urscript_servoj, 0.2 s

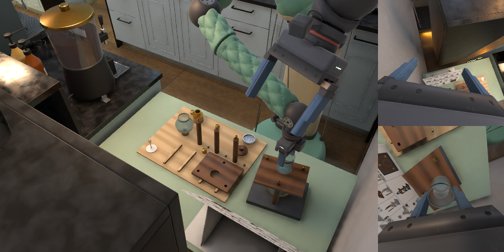R joints 84 0 -108 75 -92 71 -7, 775 239 222, 0 0 -100, -99 13 0, 57. L joints 124 -12 134 51 71 62 123, 1131 299 772, 56 -20 -81, -40 -91 -5, 110. Torso joints 901. Camera 1534 449 1164, -53 -46 -72, -60 80 -7
servoj([1.4654, 0.0065, -1.8838, 1.3053, -1.6028, 1.2411, -0.1166]) # right
rq_move(124) # right
servoj([2.1605, -0.2154, 2.3372, 0.8917, 1.2350, 1.0846, 2.1487]) # left
rq_move(0) # left
set_torso([0.901])

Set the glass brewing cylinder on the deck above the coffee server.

servoj([1.4569, 0.0038, -1.8886, 1.2989, -1.6087, 1.2342, -0.1178]) # right
rq_move(137) # right
